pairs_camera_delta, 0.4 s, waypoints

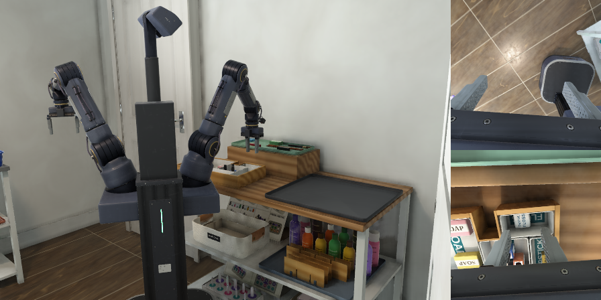R 139 1 1954, 3 98 21, 78 11 -61, 43. L -782 -91 1839, 2 98 21, 98 -6 18, 110. Base. Camera 552, -2 -98 -21

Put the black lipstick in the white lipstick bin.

R: position x=+93 y=-46 z=+14 rotation rx=+0.1 ry=+3.5 rz=+0.9 grip=+42 | L: position x=+0 y=+0 z=+1 | base forward=+0 left=+0 turn_left=+0.0
